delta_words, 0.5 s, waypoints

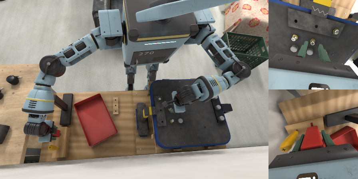R -417 955 109, 1 100 0, -7 0 100, 56. L 286 815 247, 0 100 -1, -7 1 100, 37. Base. Camera 1836, 7 91 40, 100 -7 0

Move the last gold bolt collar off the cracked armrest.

R down 1 tipaway 0 open 16 L left 54 up 2 away 57 tipaway 0 B500500500
